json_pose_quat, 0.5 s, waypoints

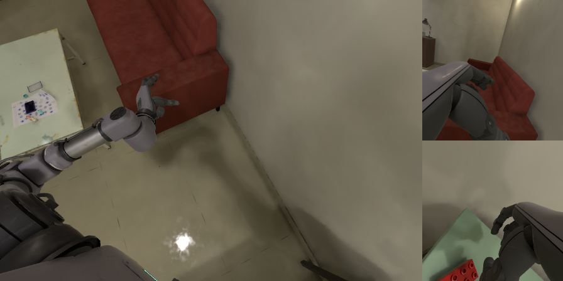R 264 -670 60, -9 -22 -97, 84 -54 4, 24, tips 15 19 108, 23 74 110, 5 43 74, -11 40 66, -27 38 60. L 463 400 247, 83 -6 -56, -23 -94 -25, 96, tips 15 12 123, 26 -106 124, 5 -106 125, -16 -106 122, -40 -102 103. Base. Camera 206 31 832, 30 20 -93, 56 -83 0
{"right": {"position": [0.264, -0.670, 0.060], "rotation": [0.075, 0.872, 0.474, -0.095], "gripper": 0.024, "thumb": [0.015, 0.019, 0.108], "index": [0.023, 0.074, 0.110], "middle": [0.005, 0.043, 0.074], "ring": [-0.011, 0.040, 0.066], "little": [-0.027, 0.038, 0.060]}, "left": {"position": [0.463, 0.400, 0.247], "rotation": [0.056, -0.868, 0.165, -0.465], "gripper": 0.096, "thumb": [0.015, 0.012, 0.123], "index": [0.026, -0.106, 0.124], "middle": [0.005, -0.106, 0.125], "ring": [-0.016, -0.106, 0.122], "little": [-0.040, -0.102, 0.103]}, "base": [0.000, 0.000, 0.000]}

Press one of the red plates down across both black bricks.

{"right": {"position": [0.169, -0.785, 0.057], "rotation": [0.084, 0.939, 0.298, -0.152], "gripper": 0.025, "index": [0.023, 0.074, 0.109], "ring": [-0.011, 0.040, 0.067], "little": [-0.027, 0.037, 0.060]}, "left": {"position": [0.462, 0.401, 0.247], "rotation": [0.057, -0.868, 0.164, -0.465], "index": [0.026, -0.105, 0.124]}}
